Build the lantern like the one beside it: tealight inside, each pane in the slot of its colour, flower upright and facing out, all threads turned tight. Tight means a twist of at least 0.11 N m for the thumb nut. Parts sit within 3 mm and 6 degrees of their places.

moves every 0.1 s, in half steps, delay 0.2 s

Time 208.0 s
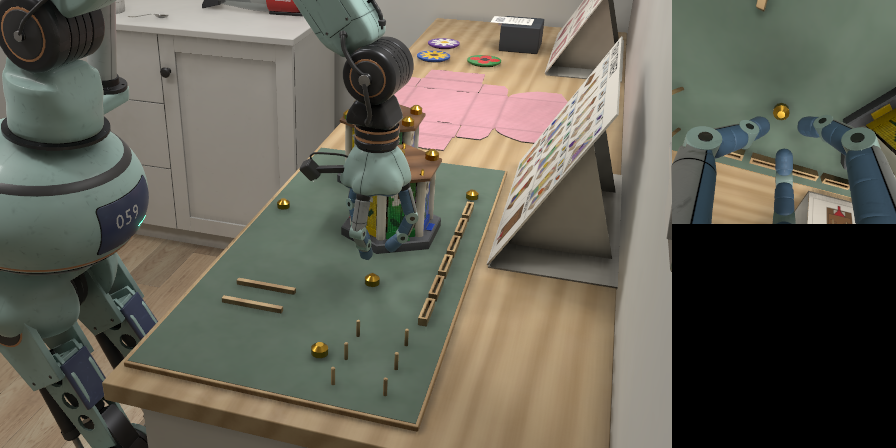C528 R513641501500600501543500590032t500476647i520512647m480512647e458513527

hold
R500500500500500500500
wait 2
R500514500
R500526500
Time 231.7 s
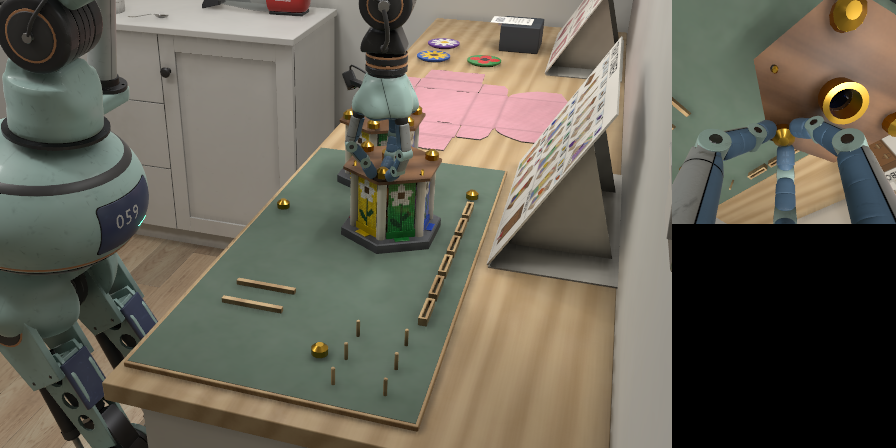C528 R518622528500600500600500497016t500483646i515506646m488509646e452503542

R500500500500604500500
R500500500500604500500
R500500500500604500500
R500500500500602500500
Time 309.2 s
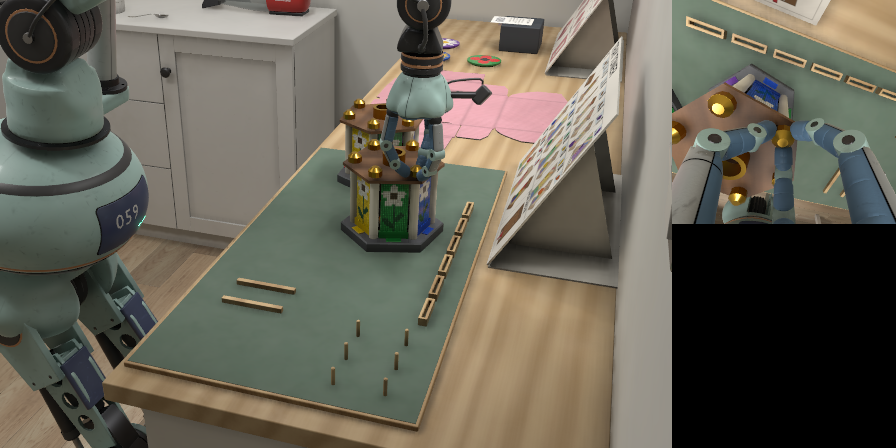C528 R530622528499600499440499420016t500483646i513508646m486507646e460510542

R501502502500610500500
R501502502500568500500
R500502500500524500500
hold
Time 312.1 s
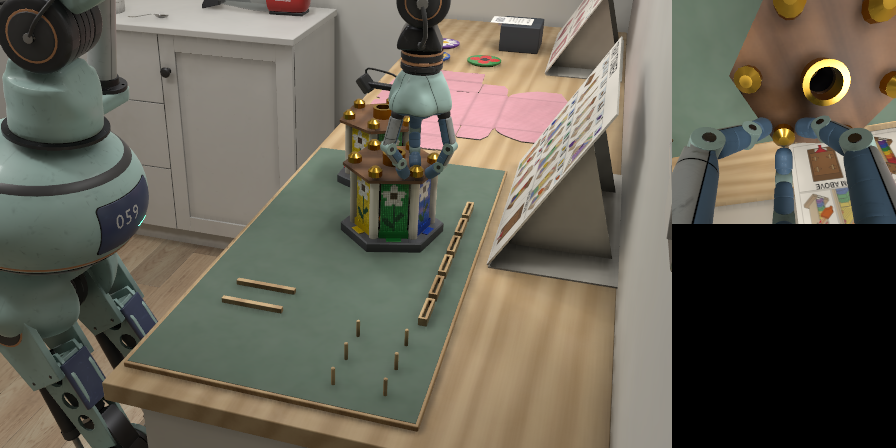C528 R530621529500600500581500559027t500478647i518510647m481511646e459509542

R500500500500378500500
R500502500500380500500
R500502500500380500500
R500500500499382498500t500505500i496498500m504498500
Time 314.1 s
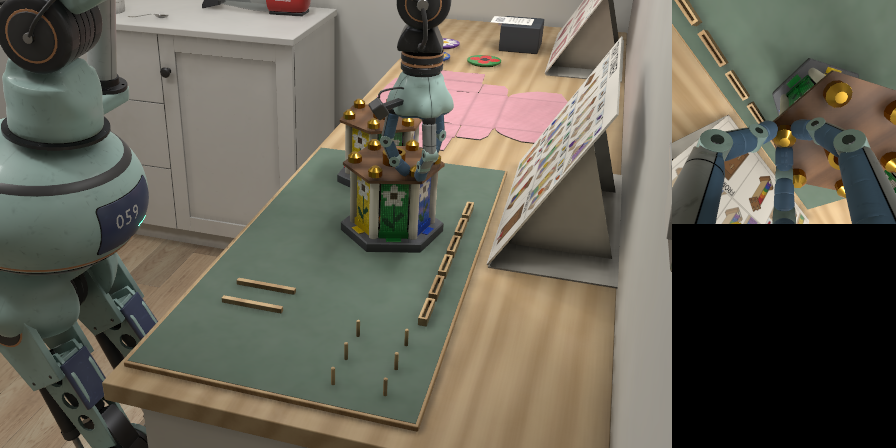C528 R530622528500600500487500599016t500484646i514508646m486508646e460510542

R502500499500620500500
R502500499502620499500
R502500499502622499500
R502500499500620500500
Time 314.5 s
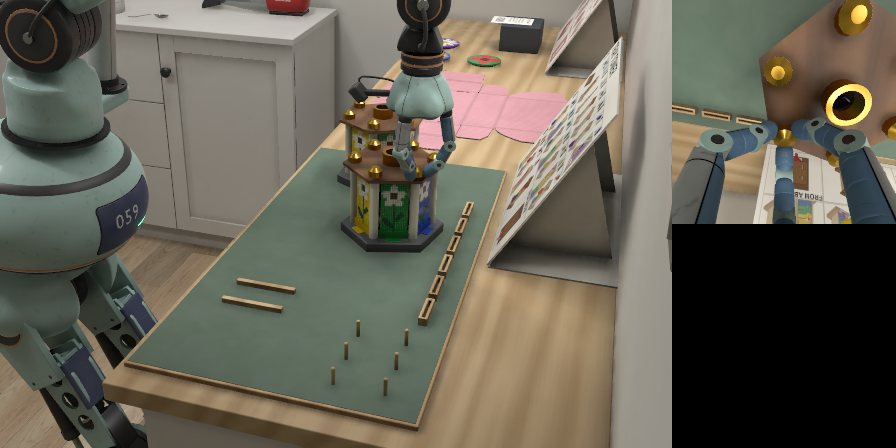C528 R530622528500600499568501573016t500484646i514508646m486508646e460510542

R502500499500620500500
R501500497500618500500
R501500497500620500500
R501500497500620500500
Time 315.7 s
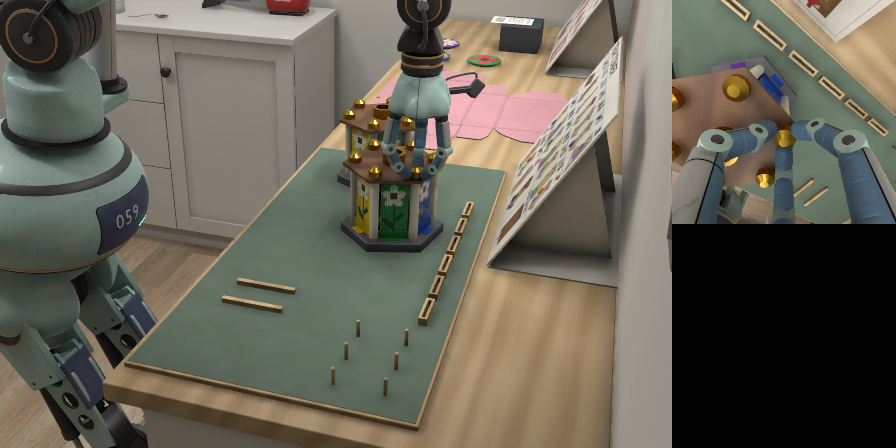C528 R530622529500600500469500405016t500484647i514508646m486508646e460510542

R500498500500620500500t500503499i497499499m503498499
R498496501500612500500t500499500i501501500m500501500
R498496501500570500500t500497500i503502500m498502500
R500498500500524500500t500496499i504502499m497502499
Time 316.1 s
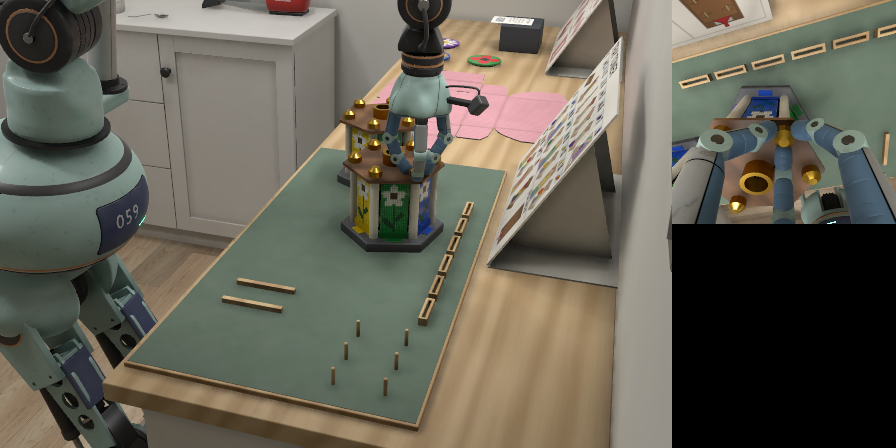C528 R530622528500600500407500464017t500484647i514508647m485508646e460510542

R500498500500504500500
R500500500t500497500i502501500m498501500
R500500500500492500500
R500500500500450500500
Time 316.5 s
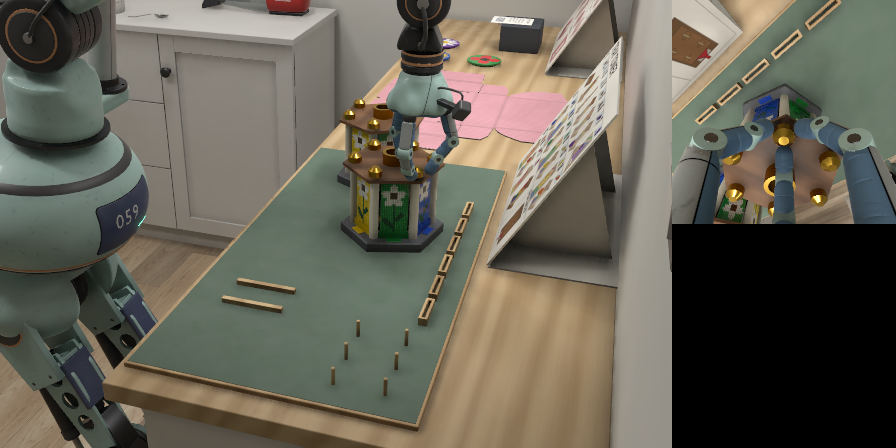C528 R530621528500600500400500495025t500480646i518510646m483510646e459510542

R500498500500404500500
R500498500500384500500
R500500500500382500500m499500500
R500502500500378500500
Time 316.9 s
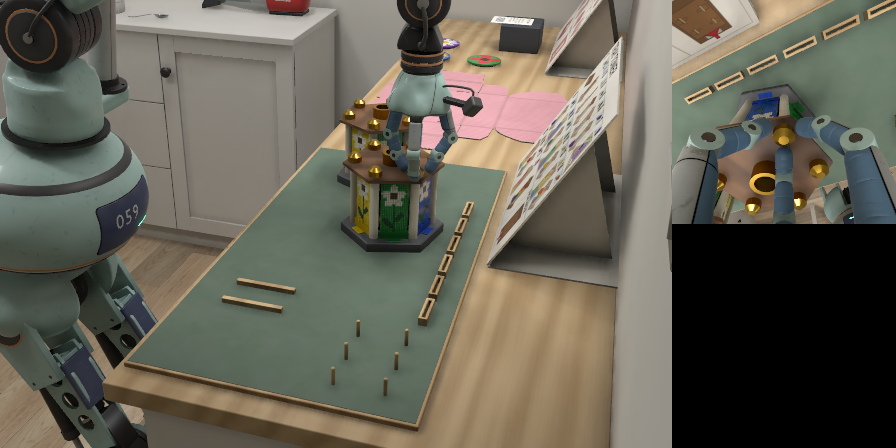C528 R530621528500600500409500459027t500478647i519511646m482511646e459510542

R500502500500378500500
R500500500500382500500
R500500500500380500500
R500500500500382500500
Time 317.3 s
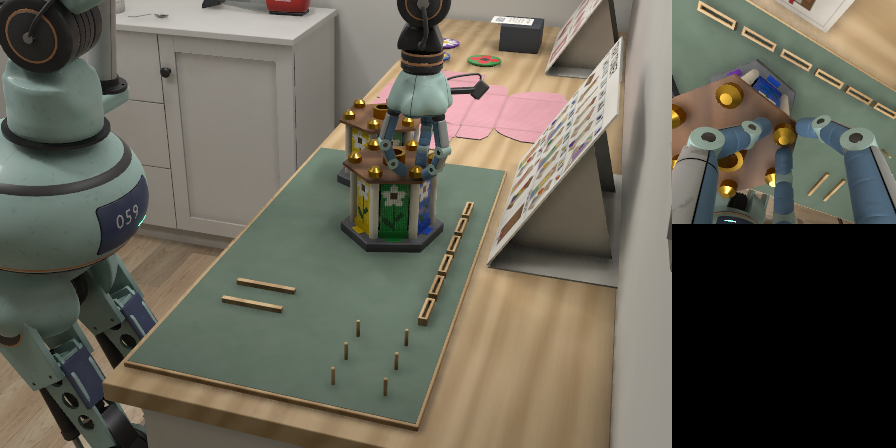C528 R530621528500600500474500403028t500478647i519511646m481511646e459510542

R500500500500382500500
R500500500500380500500
R500500500500380500500
R500500500500382500500
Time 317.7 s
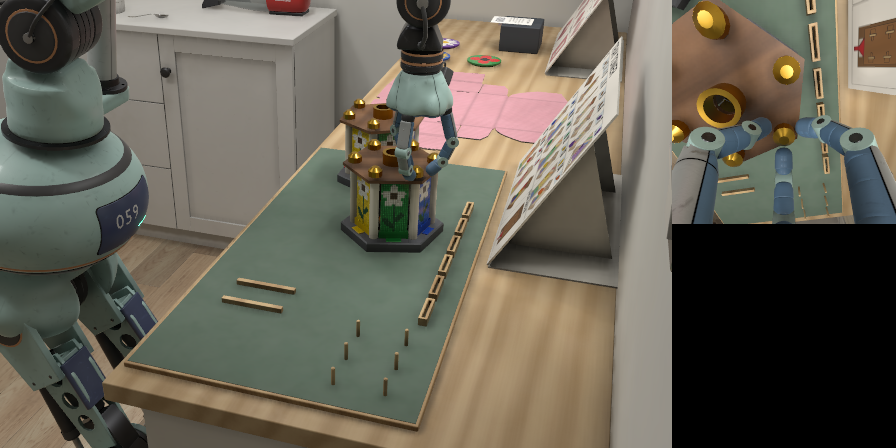C528 R530621529500600500559500419028t500478647i519511646m481511646e459509542

R500500500500380500500
R500500500500380500500
R502500499500382500500
R502502499500382500500
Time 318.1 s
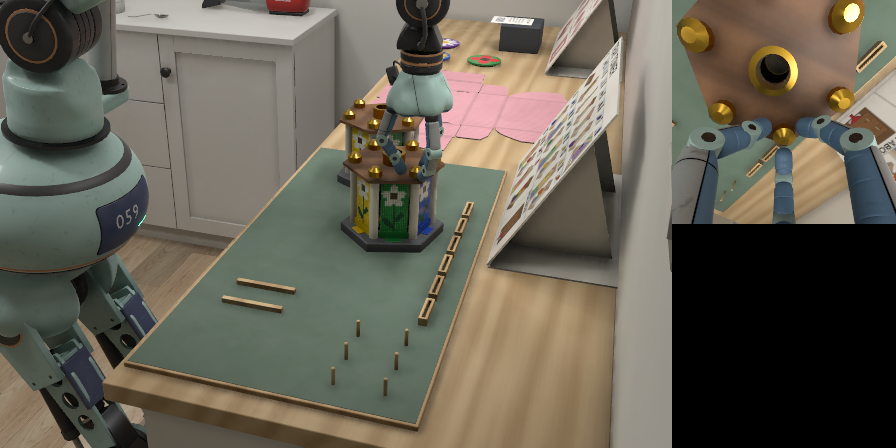C528 R530621529500600500600500496028t500478647i519511646m481511646e459509542

R500502500498382501500
R500500500498380501500
R500500500500380500500
R500500500500380500500
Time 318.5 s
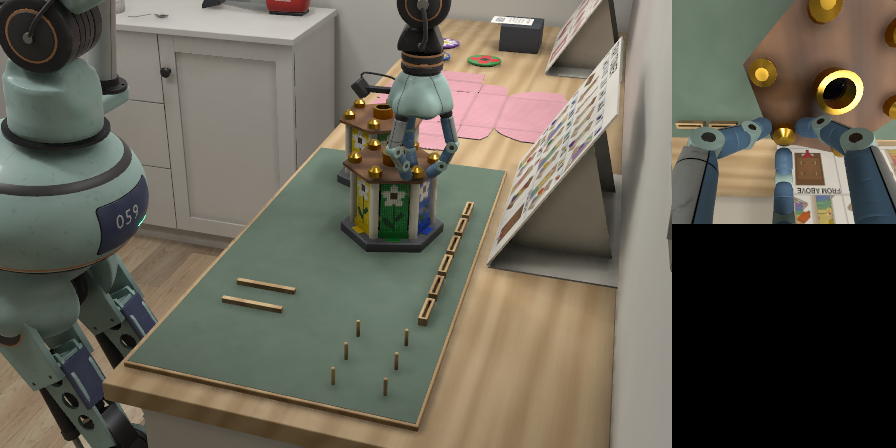C528 R530621528500600500566500575028t500478647i519511646m481511646e460510542

R500500500500380500500
R500500500500380500500
R500500500500382500500t500505500i496498500m504498500
R500500500500380500500
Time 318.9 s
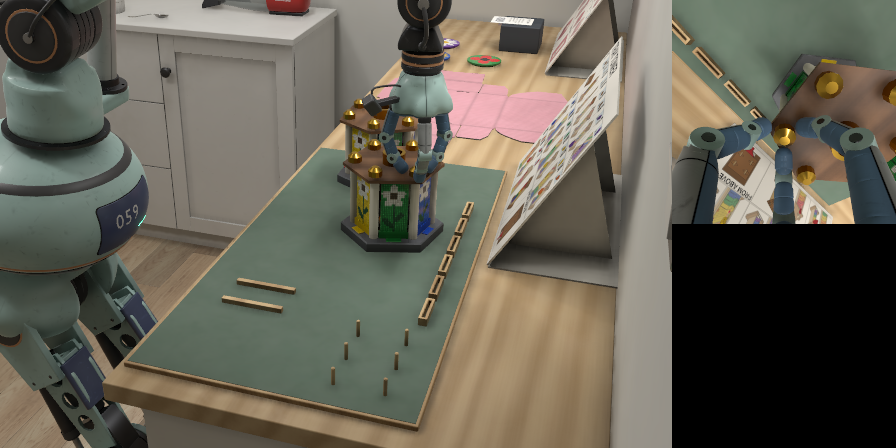C528 R530621528500600500482500598028t500478647i519511646m481511646e460510542

R500500500500388500500t500505500i496498500
R500500500500430500500t500505500i496498500m504498500
R500500500500474500500t500501499i499499499m501500499
Rt500504498i495496497m506497497
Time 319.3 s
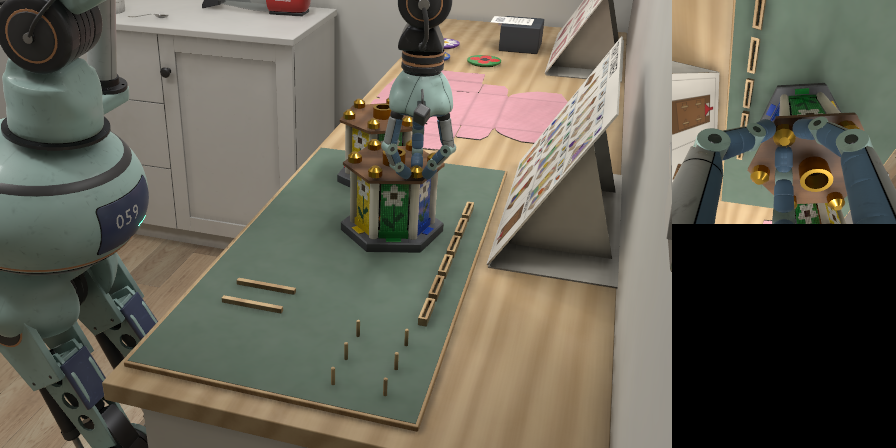C528 R530621528499600500413500550020t500482647i516509647m484509646e460510542

Rt500508495i490493494m511495494
R500500500500508500500t500510496i488492494m512494494
R500500500500550500500t500509496i489493494
R500500500500594500500
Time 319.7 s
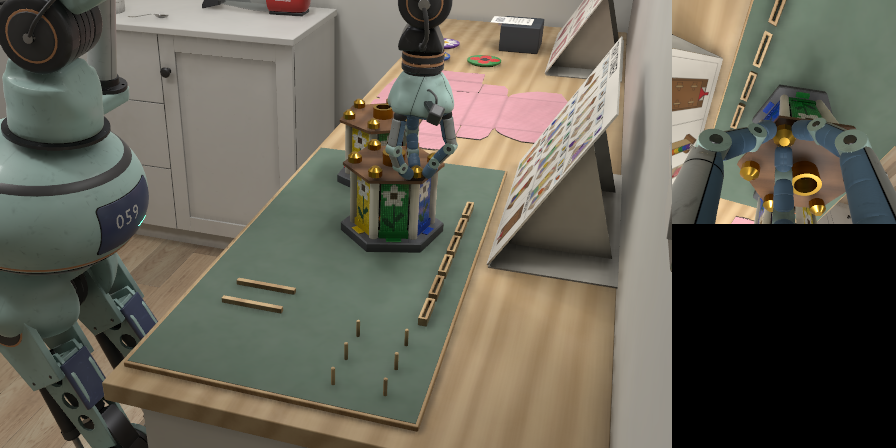C528 R530621528499600500408500539018t500484646i514509646m485508646e460510542

R497500499500616500500i488494494
R497500499500620500500m510493495
R498500501500620500500
R498500501500620500500
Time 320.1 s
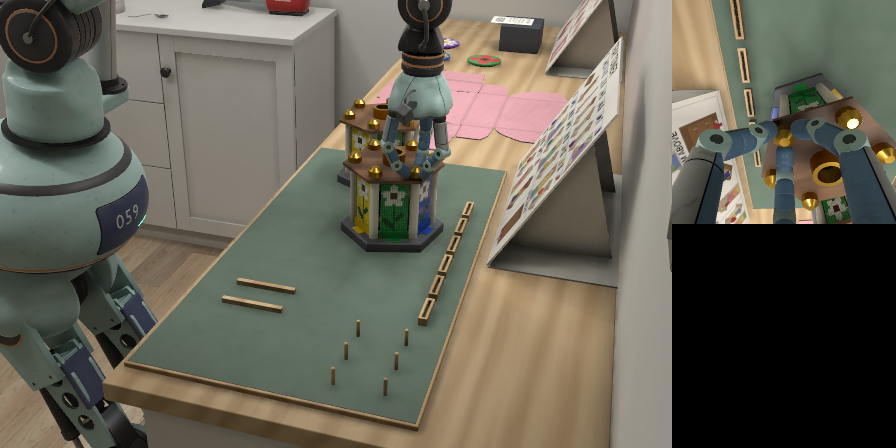C528 R530622528500600500445500584017t500484646i515508646m486509646e460510542

R500500500500618500500
R500500500500620500500
R500500500500620500500
R498500501500620500500
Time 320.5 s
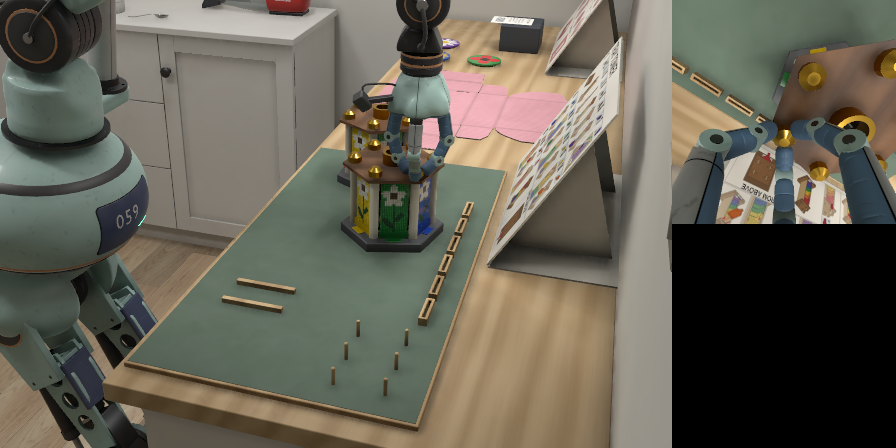C528 R530622528500600500530500595017t500484646i514508646m485509646e460510542

R498500501500620500500
R500500500500618500500i488496494m511492494
R500500500502620499500
R500500500502618499500
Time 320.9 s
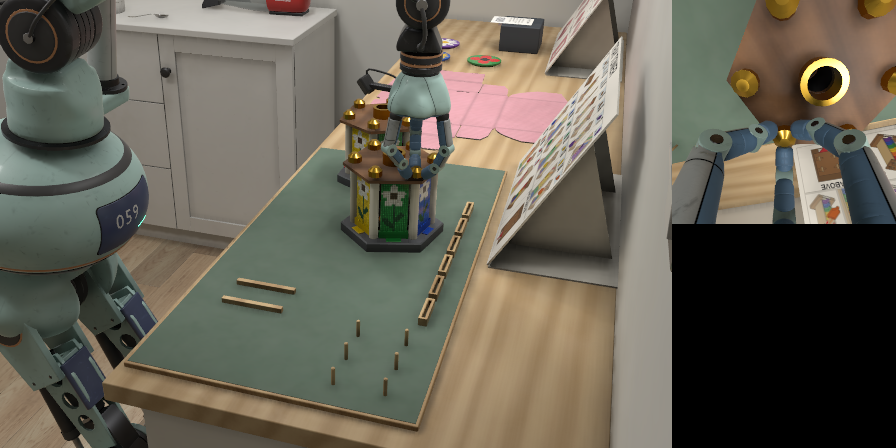C528 R530622529500600499594500535017t500484646i514508646m485509646e459510542

R500500500500620500500
R500500500500620500500
R500500500500622500500
R500500500500620500500
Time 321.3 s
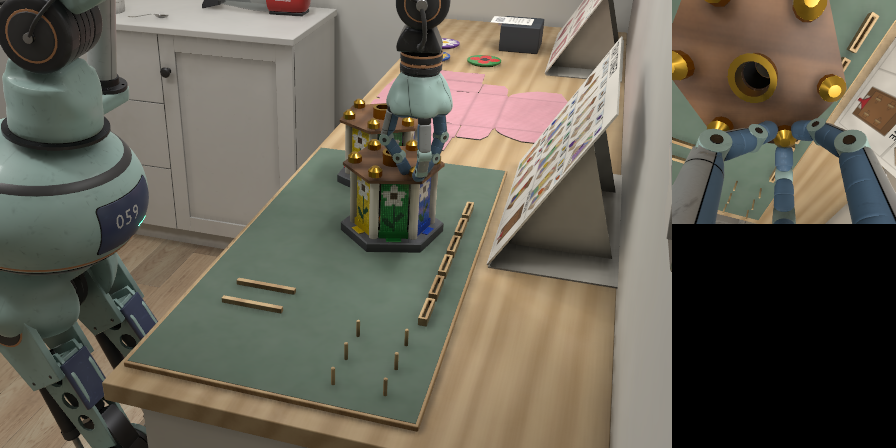C528 R530622529500600500587500450017t500484646i514509646m485508646e460510542

R500500500500620500500
R500500500500618500500
R500500500500620500500
R500500500500622500500
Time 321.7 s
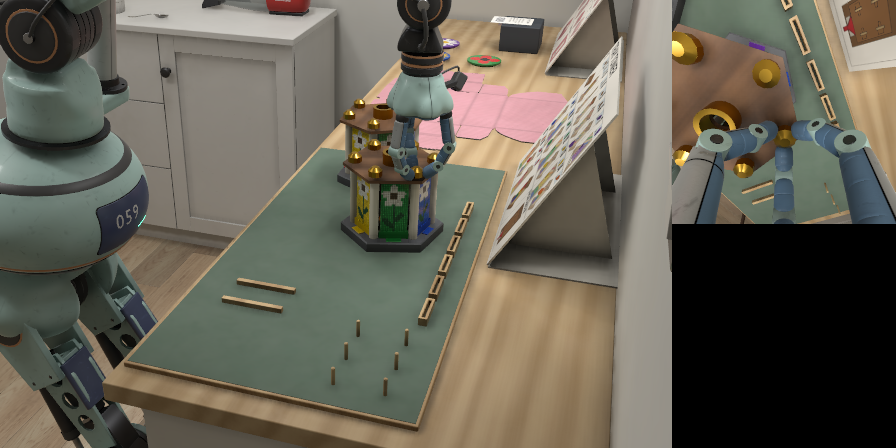C528 R530622529500600500515500401017t500484646i514509646m485508646e460510542

R499500498500622500500
R499500498500620500500t500506497i491496496m508494496
R500498500500620500500t500502499i497499499m503498499
R500496500500612500500t500499500i501501500m499501500
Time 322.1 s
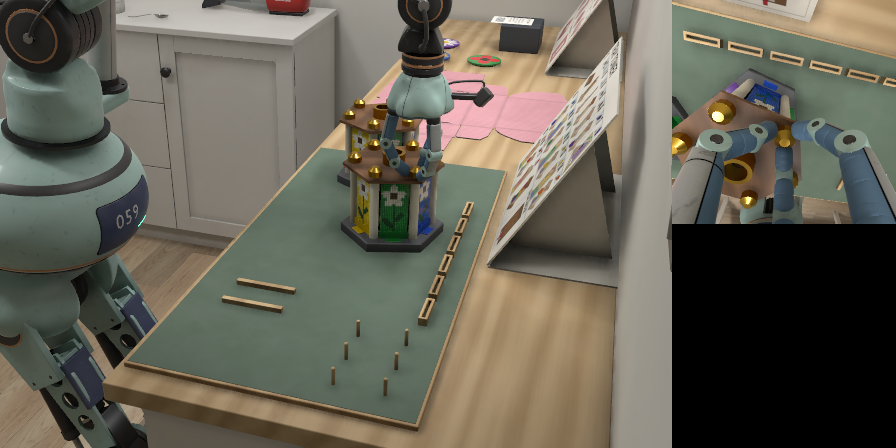C528 R530622529500600500432500427016t500484646i514508646m486508646e460510542

R500496500498570501500t500497500i503502500m497502500
R500498500498526501500t500497500
Rm498501500
Rt500498500i501501500
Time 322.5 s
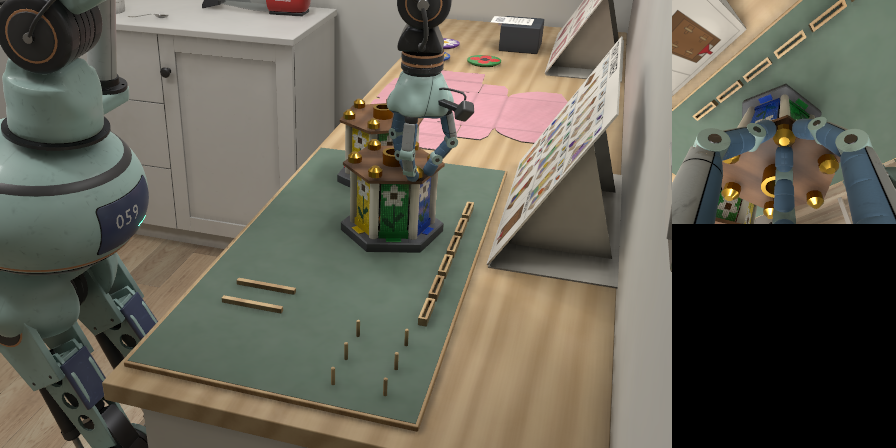C528 R530621528500600500400500492021t500482646i516509646m484510646e460510542

R500500500500492500500t500498500i501501500
R500500500500454500500i501501500m499500500
R500498500500414500500
R500498500500396500500i501500500
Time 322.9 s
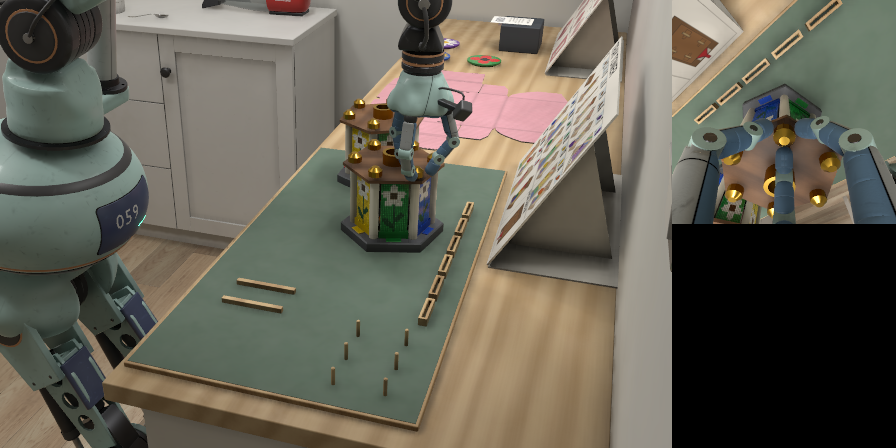C528 R530621528499600500401499487026t500479646i518511646m482511646e460510542

R500500500500390500500
R500502500500390500500
R500502500500390500500
R500500500500390500500
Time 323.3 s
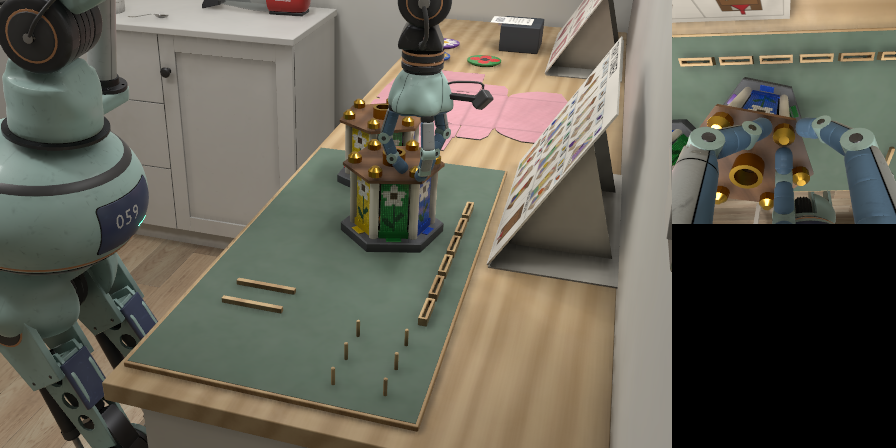C528 R530621528500600499430499429027t500478646i519511646m481511646e460510542

R500500500500388500500
R500500500500390500500
R500500500501392502500
R500500500501390502500
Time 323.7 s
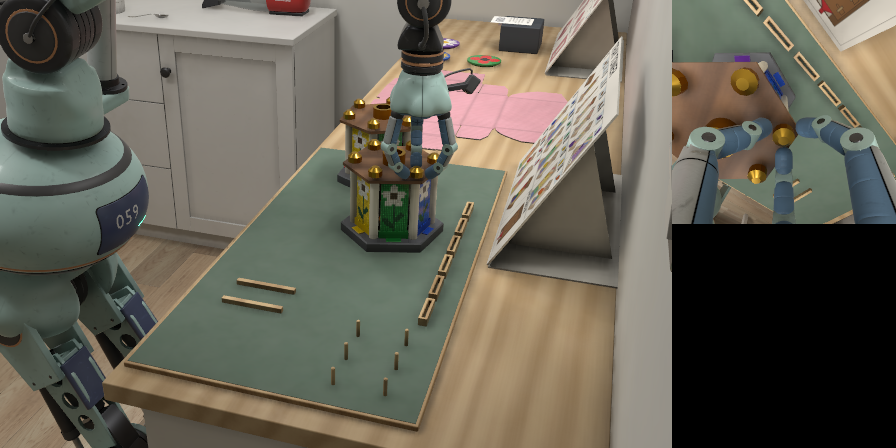C528 R530621528500600499506499400027t500478646i519511646m481511646e460510542

R500502500500390500500
R500500500500390500500
R500500500500390500500
R500500500500390500500
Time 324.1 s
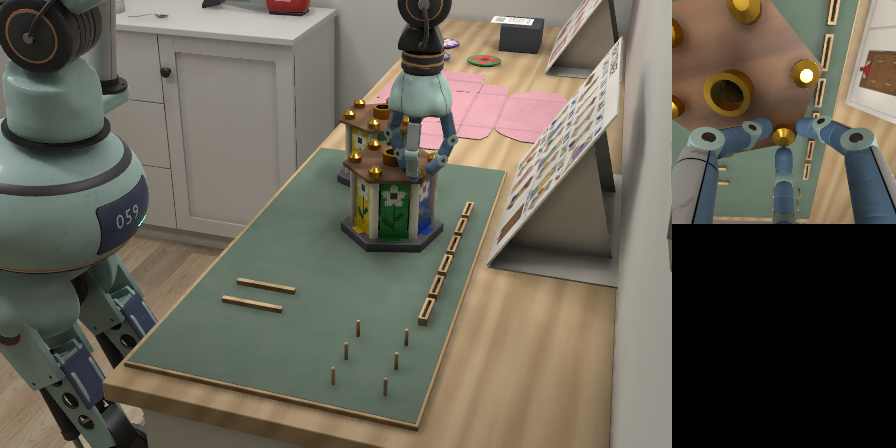C528 R530621528500600499577500436027t500478646i519511646m481511646e460510542

R500500500500392500500
R500500500500388500500
R500502500500388500500
R500502500500390500500
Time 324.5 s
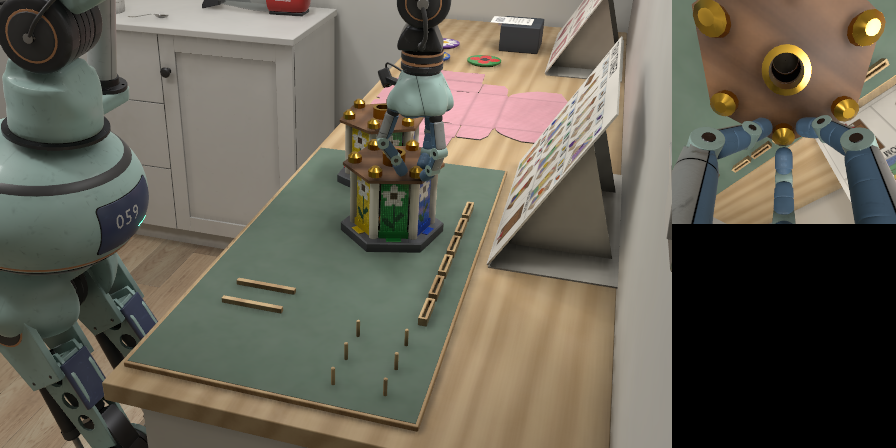C528 R530621529500600500599500512027t500478646i519511646m481511646e460510542

R500500500500390500500t500504500i496498500m504498500
R500500500500390500500
R500500500500398500500t500504500i496498500m504498500
R500500500500434500500i496498500m504498500
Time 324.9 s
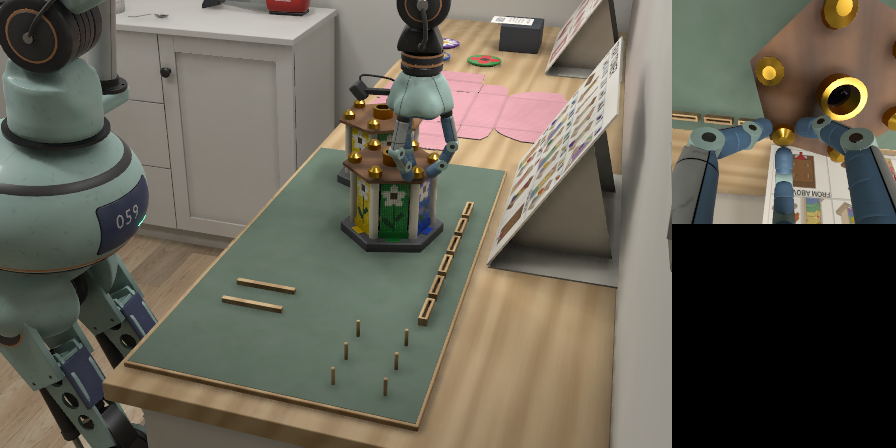C528 R530622529500600500559500581026t500479646i518510646m482510646e460510542

Rt500499500i500499500m504498500
Rt500503499i497498499m503498499
Rt500507497i493495496m507496496
R499500498500508500500t500508497i491494495m508496495
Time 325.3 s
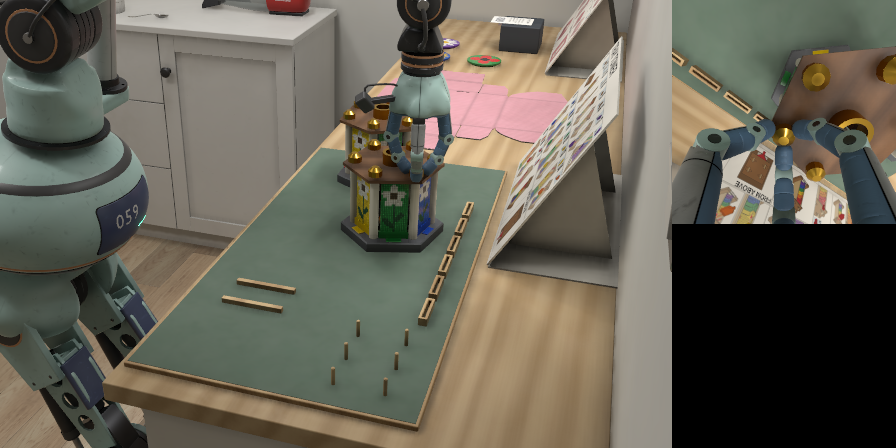C528 R530622529500600500513500599019t500481647i515509647m485508647e460510542

R499502498500542500500
R500502500500580500500
R502500499500600500500m507495496
R501500497500604500500t500507496i491494495m508494495
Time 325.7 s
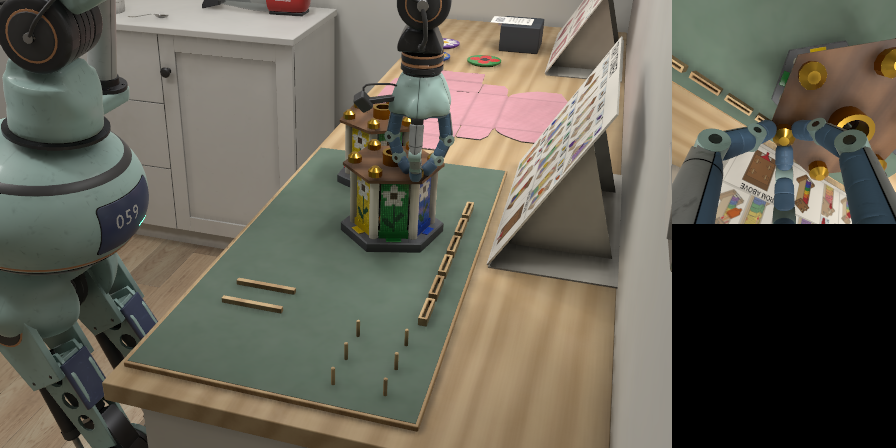C528 R530622529500600500526500597017t500483646i514509646m487509646e460510542

R499500498500604500500t500508496i489494494m509493495
R499500498500604500500t500509496i488493494m509492495
R499500498500602500500
R499500498500604500500
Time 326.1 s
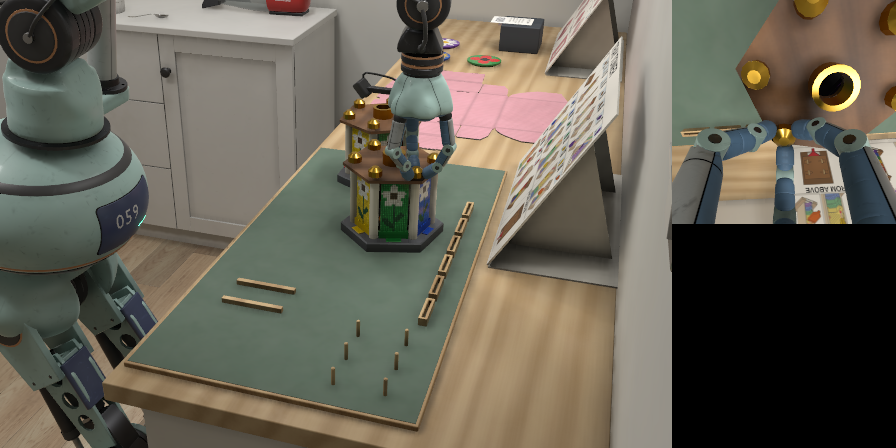C528 R531622528500600500585500552016t500483646i515508646m487509646e460510542

R499500498500604500500
R499500498500602500500
R500500500500604500500
R500500500500596500500
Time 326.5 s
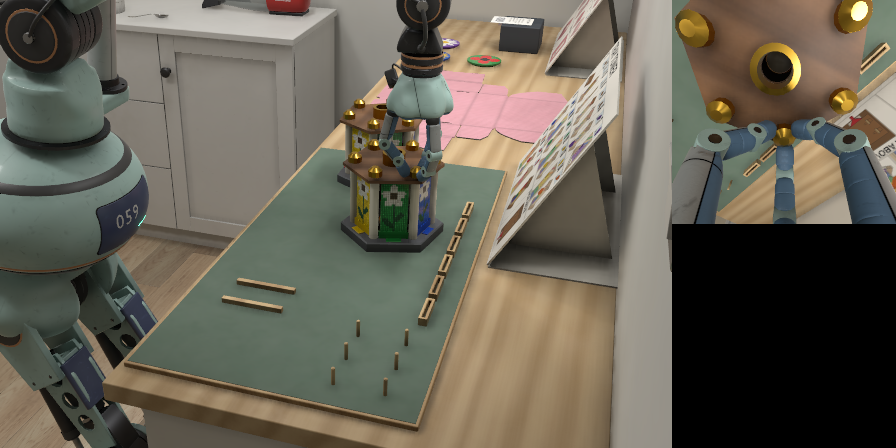C528 R530622528500600499598500479016t500483646i515508646m488508646e460510542

R500500500500560500500i487495494m508492495
R500500500502522499500
hold
R501500497500500500500
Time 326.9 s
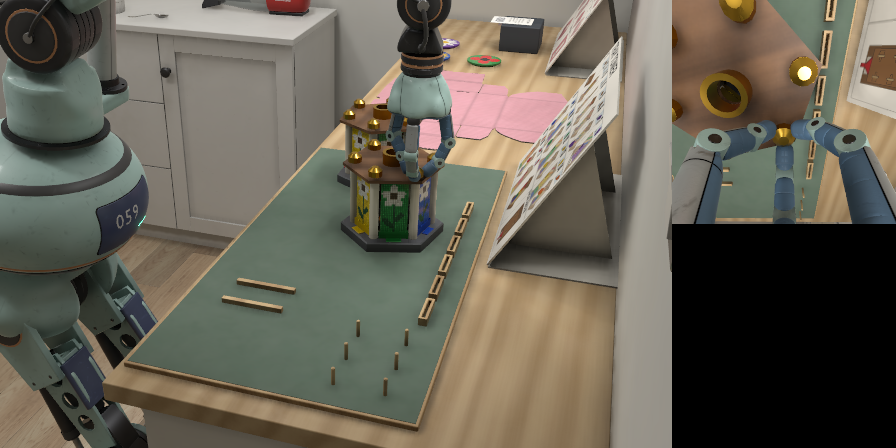C528 R530622528500600499565500424016t500483646i515508646m487508646e460510542

hold
R500500500500504500500t500511494i486492492m511492493
R500500500500534500500t500516492i481489488m517488489
R500502500500564500500i480488487m518488488
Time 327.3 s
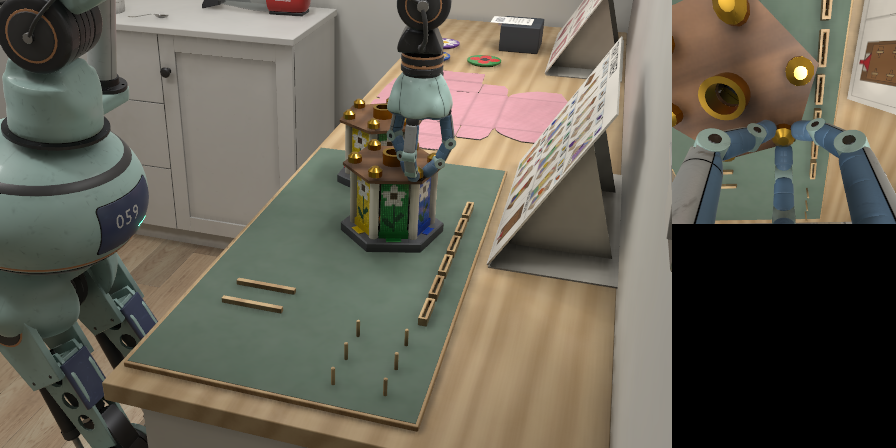C528 R530622528500600500564500423016t500483646i514508646m487507646e460510542

R500502500500566500500
R500502500500554500500
R500502500500546500500
R500502500500544500500
